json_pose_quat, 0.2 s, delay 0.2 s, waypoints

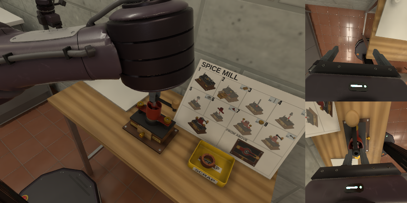R 450 -341 193, 0 0 -100, -100 0 0, 23. L 456 271 213, 0 0 -100, 0 -100 0, 110. Base. Camera 41 -599 625, 61 39 -69, 59 -80 7
{"right": {"position": [0.450, -0.341, 0.193], "rotation": [0.002, -0.708, 0.706, -0.001], "gripper": 0.023}, "left": {"position": [0.456, 0.271, 0.213], "rotation": [0.000, 1.000, 0.000, -0.001], "gripper": 0.110}, "base": [0.000, 0.000, 0.000]}

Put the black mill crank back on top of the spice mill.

{"right": {"position": [0.451, -0.342, 0.192], "rotation": [0.003, -0.708, 0.706, 0.001], "gripper": 0.000}, "left": {"position": [0.456, 0.270, 0.213]}, "base": [0.000, 0.000, 0.001]}
